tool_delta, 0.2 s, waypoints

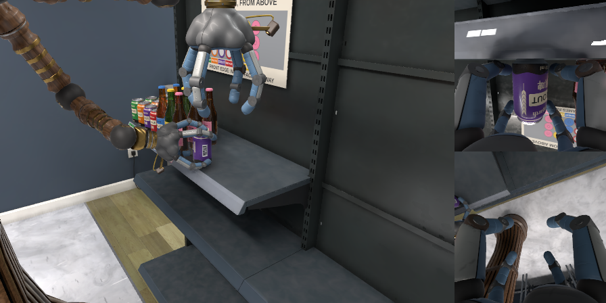R -13 171 686, 0 100 0, -48 0 -88, 100, tips 0 -60 179, 59 0 179, 0 60 179, -60 0 179. L -77 436 1116, 89 24 38, -43 69 58, 109, tips 0 66 178, 63 0 179, 1 -63 178, -63 0 178. Base. Camera 502, 0 38 92, 100 -1 0

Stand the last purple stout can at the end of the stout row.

R500500500500500500499t500500500i500500500m500500500r500500500 L496497497486514500499t500499501i501500500m500499500r499500501 B500500500
